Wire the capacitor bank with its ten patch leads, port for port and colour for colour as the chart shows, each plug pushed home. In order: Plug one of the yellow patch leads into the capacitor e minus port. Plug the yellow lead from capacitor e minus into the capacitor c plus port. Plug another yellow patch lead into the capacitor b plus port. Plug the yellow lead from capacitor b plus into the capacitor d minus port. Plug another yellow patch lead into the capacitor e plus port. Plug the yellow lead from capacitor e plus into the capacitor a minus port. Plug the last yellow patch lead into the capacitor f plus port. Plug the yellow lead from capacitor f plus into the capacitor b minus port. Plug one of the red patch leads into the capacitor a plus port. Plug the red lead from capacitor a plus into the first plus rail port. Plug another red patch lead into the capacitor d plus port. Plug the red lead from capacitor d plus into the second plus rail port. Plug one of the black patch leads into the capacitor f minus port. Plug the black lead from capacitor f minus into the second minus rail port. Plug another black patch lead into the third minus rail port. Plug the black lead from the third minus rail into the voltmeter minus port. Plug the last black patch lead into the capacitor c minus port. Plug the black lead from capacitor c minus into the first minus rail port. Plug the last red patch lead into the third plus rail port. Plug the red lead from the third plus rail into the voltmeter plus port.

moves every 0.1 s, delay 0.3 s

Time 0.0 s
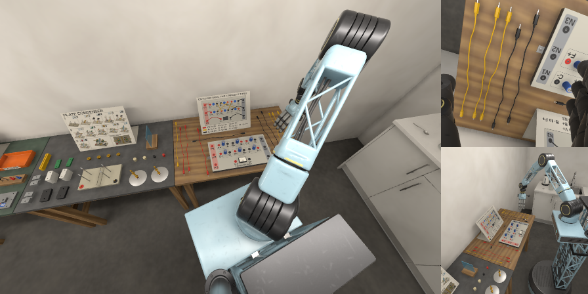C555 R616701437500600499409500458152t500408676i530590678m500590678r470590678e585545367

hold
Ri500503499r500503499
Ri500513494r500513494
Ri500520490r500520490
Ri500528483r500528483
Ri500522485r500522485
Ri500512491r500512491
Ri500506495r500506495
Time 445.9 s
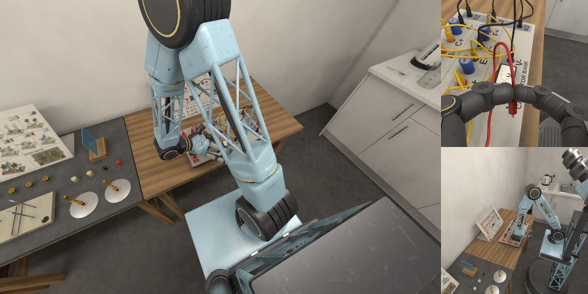C555 R497664372572551546558492419000t500487659i530626655m500507661r470625657e486517336

hold
R500500500
hold
R501500503502500499500
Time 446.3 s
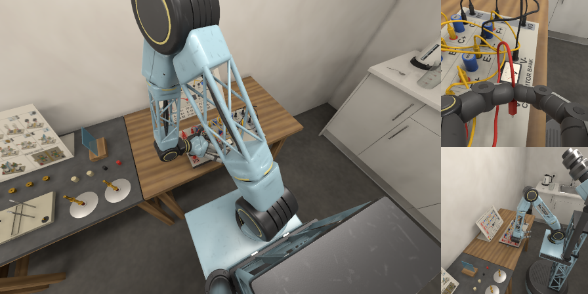C555 R496667373573550547558492419000t500488659i530626655m500507661r470625657e481521340

R504500508504500497500
R507501513506500495500
R508502516507499493500
R507505513506499494500
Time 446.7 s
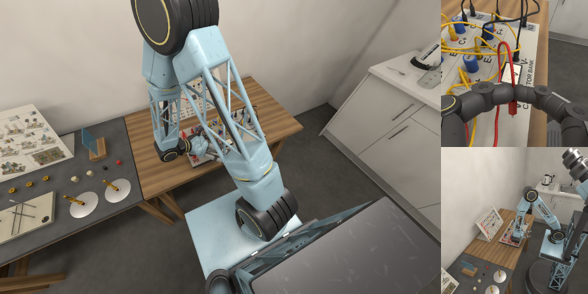C555 R496667374573549548558493419000t500488659i530626655m500507661r470625657e480522340

R506508508
R504508503
hold
hold
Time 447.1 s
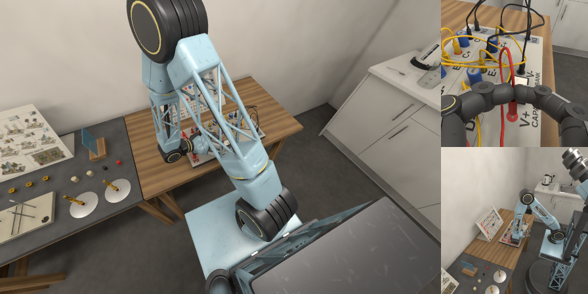C555 R499668380576539552558495419000t500488659i530626655m500507661r470625657e475528344

hold
hold
R502502501
R503504501
R503506501
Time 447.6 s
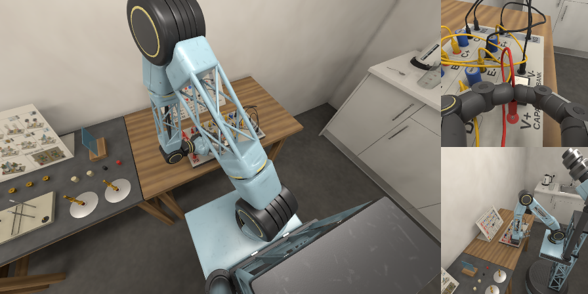C555 R500670380576539552558495419000t500488659i530626655m500507661r470625657e473530346

R502507501
R502508501
R501507501
R498505498498500502500
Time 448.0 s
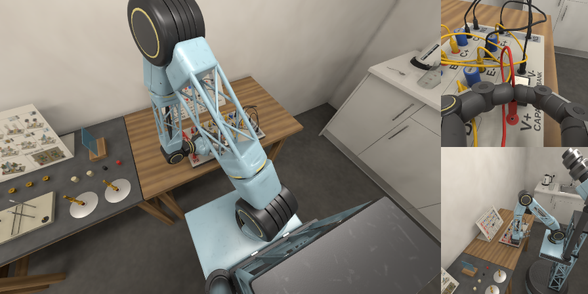C555 R501671381576539552558495419000t500488659i530626655m500507661r470625657e473531347

R495505496497500504500
R494505494496500505500
R494506494495500504500
R494508495494500504500
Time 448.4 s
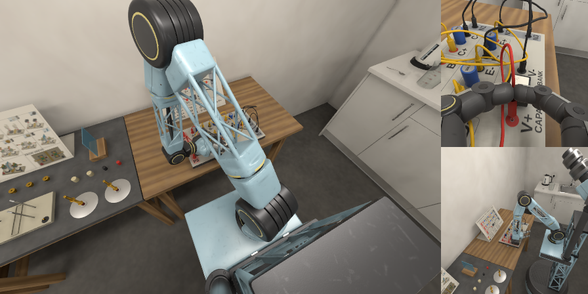C555 R502673381576539552558495419000t500488659i530626655m500507661r470625657e472532348

R495510496495500504500
R496513497497501503500
R498515498
R500512500499500501500
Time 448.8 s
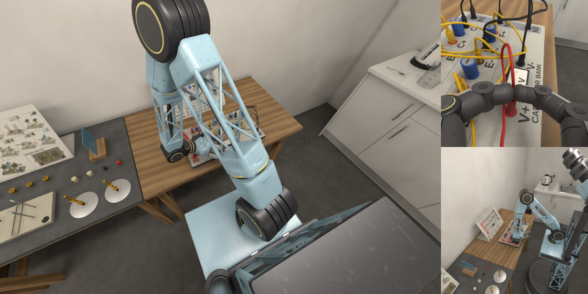C555 R499673379573547549558494419000t500488659i530626655m500507661r470625657e477528346

R502512501
R500512502
R498511502
R499511500
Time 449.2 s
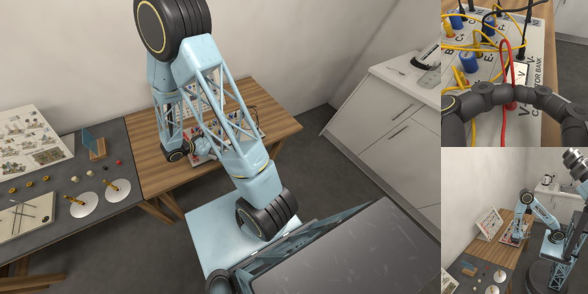C555 R499675379573549548558494419000t500487658i530626655m500507660r470625657e476528347

R501511498
hold
R500511500
hold
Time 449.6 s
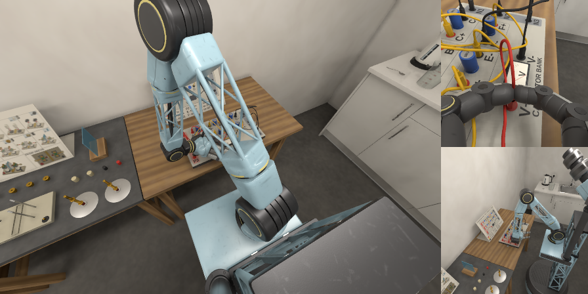C555 R499675379573550548558494419000t500487658i530626655m500507659r470625657e477528347

hold
R501509501
R503507502
R504508503
R505509504
R504510503
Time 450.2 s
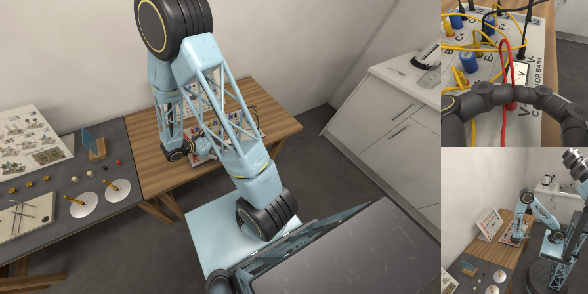C555 R499675379572550548558494419000t500487658i530626655m500507659r470625657e477528347

R503511502
hold
hold
R502509502t500497500i500498502m500507501r500501499
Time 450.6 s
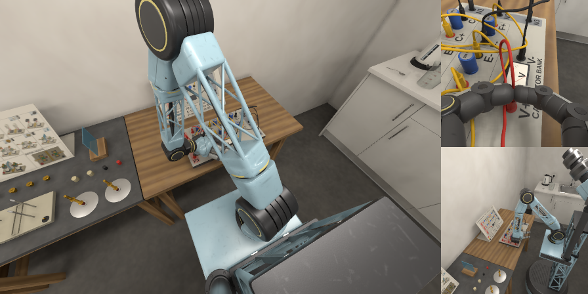C555 R500675379572550548558494419000t500487658i530626655m500507659r470625657e477528347

R501507501t500493500m500512501
R501504501t500488501m500517502
R500501499t500483501m500522503r500501499
R500497499t500483500m500518502
R499495499t500481501
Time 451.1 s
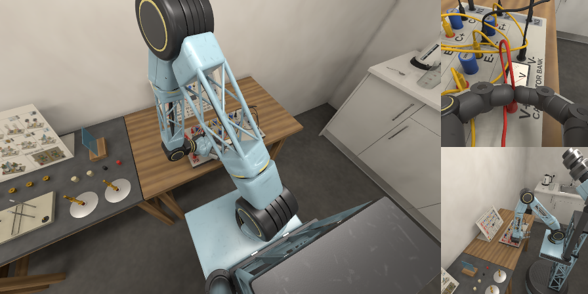C555 R500675379572550548558494419000t500486656i530625656m500509657r470625657e477528347

R498495499t500484501m500503500
R496495498
R490491494t500494499m500499500
R485486490t500498499
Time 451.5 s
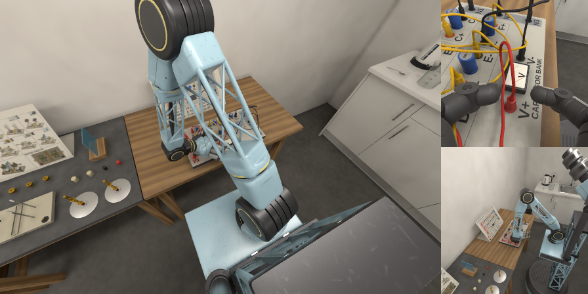C555 R500674379572550548558493419040t500468657i530624657m500531660r470624658e478527346

R483479488498500502500t500501500
R484472489497500504500t500504501
R491467492496501506500t500506501
R496465496494502508500t500507500
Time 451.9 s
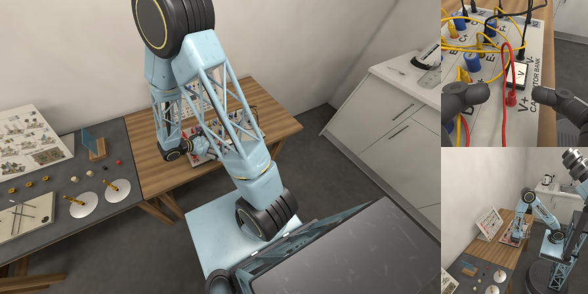C555 R495669376572550548558493419050t500458657i530624657m500531660r470624658e480522340

R500465499493503509500t500506500
R500463500493505510500
R499461500493509511500
R499460500492512513500
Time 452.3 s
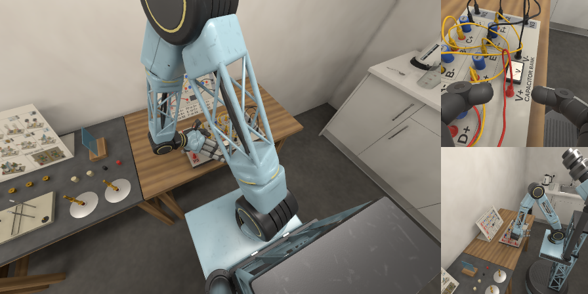C555 R491658373568559544558493419044t500463658i530624657m500531660r470624658e491512330

R501462500492517515500
R502465501492524517500
R503474502494530516500
R505484503496532515500
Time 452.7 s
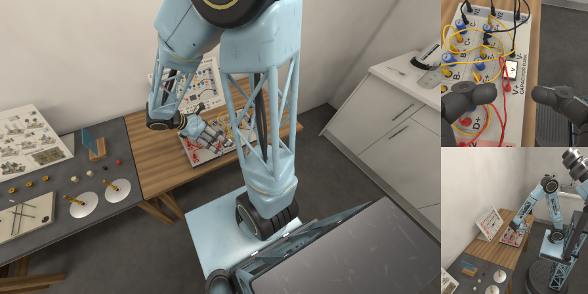C555 R491640372560575527547494412041t500467658i530624657m500531660r470624658e513499309

R507494502498534514500
R509499502499534513500
R513504502501534511500
R515507502502534510500
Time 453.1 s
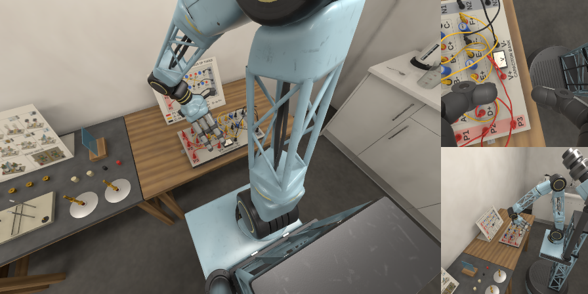C555 R491631372549587502515494401041t500467658i530624657m500531660r470624658e519497305

R518509501504534510500
R521510501505534509500
R526511500507534509500
R529510500508532508500
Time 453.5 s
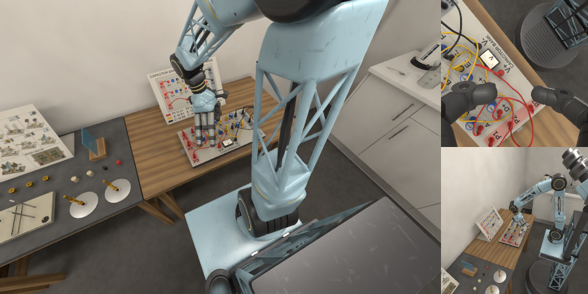C555 R496632372529594484467495406041t500467658i530624657m500531660r470624658e523496304

R531507499509528507500
R529505499509523506500
R523503498507517504500
R517502498505511502500
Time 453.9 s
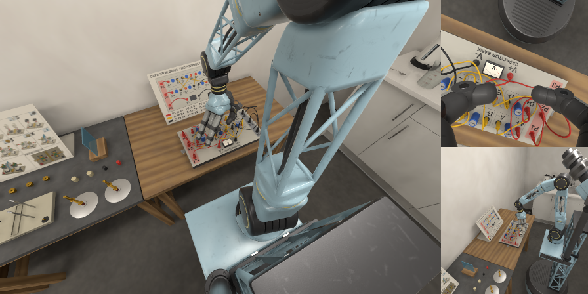C555 R507637372507599485423496436041t500467658i530624657m500531660r470624658e529495296

R510501500503506501500
hold
R500500500
hold
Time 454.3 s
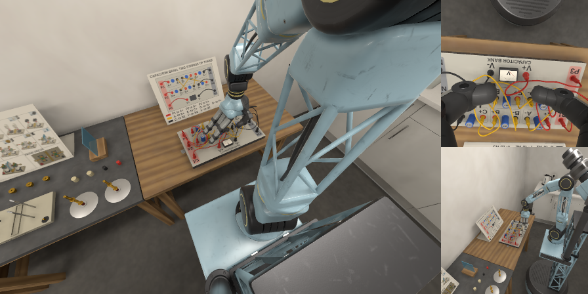C555 R515638372500600493411496454041t500467658i530624657m500531660r470624658e530494290

hold
Rt500493505m500508505r500501499
Rt500468513i500498501m500533513r500499500
Rt500437509i500497502m500564510r500501498
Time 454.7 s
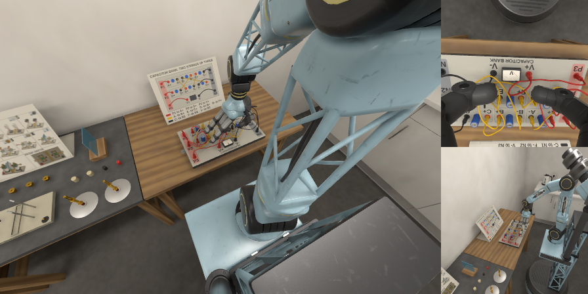C555 R516638372499600494410496456041t500467658i530624657m500531660r470624658e531494289

Rt500424494i500497501m500568499r500500498
Rt500443487i500496501m500555487r500502497
Rt500469487r500502497
Rt500487492m500514492r500502497
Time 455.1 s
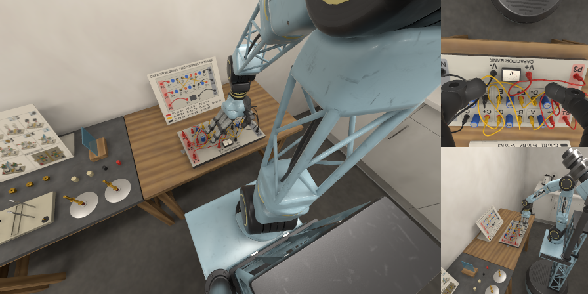C555 R516638372499600494410496456099t500440671i530622659m500563673r470620661e531494289

Rt500493495m500505497r500503496
Ri500502499r500504496
Rr500505495
Rr500504495
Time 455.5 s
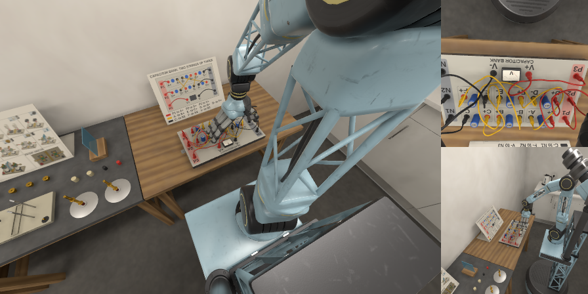C555 R516638372499600494411496456152t500385659i530617661m500617661r470617664e531494289

Rr500505494
Rr500504495
Rr500506494
Rr500504495
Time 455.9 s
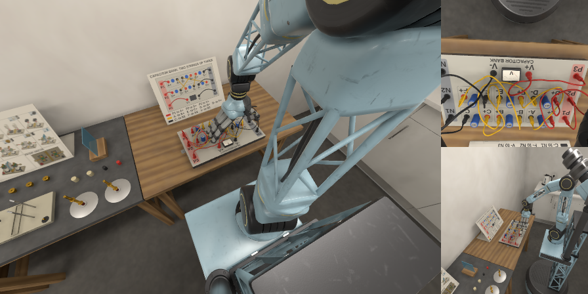C555 R516638372499600494411496456152t500381656i530619660m500619660r470615665e531494289

Rr500506494
Rr500504495
Rr500506494
Rr500504495
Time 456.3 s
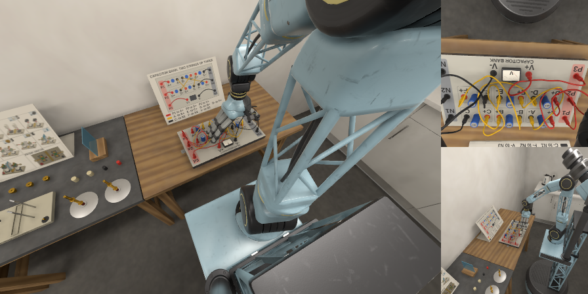C555 R516638372499600494411496456152t500381655i530619660m500619660r470615665e531494289

Rr500506494
Rr500504495
Rr500506494
Rr500504495
Rr500506494
Rr500505495
Rr500506494
Rr500505495
Rr500506494
Rr500505495
Rr500506494
Rr500505495
Rr500506494
Rr500504495
Rr500506494
Rr500504495
Rr500506494
Rr500505495
Rr500506494
Rr500505495
Rr500506494
Rr500505495
Rr500506494
Rr500505495
Rr500506494
Rr500505495
Rr500506494
Rr500505495
Rr500506494
Rr500504495
Rr500506494
Rr500504495
Rr500506494
Rr500505495
Rr500506494
Rr500505495
Rr500506494
Rr500505495
Rr500506494
Rr500505495
Rr500506494
Rr500505495
Rr500506494
Rr500504495
Rr500506494
Rr500504495
Rr500506494
Rr500505495
Rr500506494
Rr500505495
Rr500506494
Rr500505495
Rr500506494
Rr500505495
Rr500506494
Rr500505495
Rr500506494
Rr500505495
Rr500506494
Rr500504495
Rr500506494
Rr500504495
Rr500506494
Rr500505495
Rr500506494
Rr500505495
Rr500506494
Rr500505495
Rr500506494
Rr500505495
Rr500506494
Rr500505495
Rr500506494
Rr500504495
Rr500506494
Rr500504495
Rr500506494
Rr500505495
Rr500506494
Rr500505495
Rr500506494
Rr500505495
Rr500506494
Rr500505495
Rr500506494
Rr500505495
Rr500506494
Rr500504495
Rr500506494
Rr500504495
Rr500506494
Rr500505495
Rr500506494
Rr500505495
Rr500506494
Rr500505495
Rr500506494
Rr500505495
Rr500506494
Rr500505495
Rr500506494
Rr500505495
Rr500506494
Rr500504495
Rr500506494
Rr500504495
Rr500506494
Rr500505495
Rr500506494
Rr500505495
Rr500506494
Rr500505495
Rr500506494
Rr500505495
Rr500506494
Rr500505495
Rr500506494
Rr500504495
Rr500506494
Rr500504495
Rr500506494
Rr500505495
Rr500506494
Rr500505495
Rr500506494
Rr500505495
Rr500506494
Rr500505495
Rr500506494
Rr500505495
Rr500506494
Rr500504495
Rr500506494
Rr500505495
Rr500506494
Rr500505495
Rr500506494
Rr500505495
Rr500506494
Rr500504495
Rr500506494
Rr500504495
Rr500506494
Rr500505495
Rr500506494
Rr500505495
Rr500506494
Rr500505495
Rr500506494
Rr500505495
Rr500506494
Rr500505495
Rr500506494
Rr500505495
Rr500506494
Rr500504495
Rr500506494
Rr500504495
Rr500506494
Rr500505495
Rr500506494
Rr500505495
Rr500506494
Rr500505495
Rr500506494
Rr500505495
Rr500506494
Rr500505495
Rr500506494
Rr500504495
Rr500506494
Rr500504495
Rr500506494
Rr500505495
Rr500506494
Rr500505495
Rr500506494
Rr500505495
Rr500506494
Rr500505495
Rr500506494
Rr500505495
Rr500506494
Rr500505495
Rr500506494
Rr500504495
Rr500506494
Rr500504495
Rr500506494
Rr500505495
Rr500506494
Rr500505495
Rr500506494
Rr500505495
Rr500506494
Rr500505495
Rr500506494
Rr500505495
Rr500506494
done
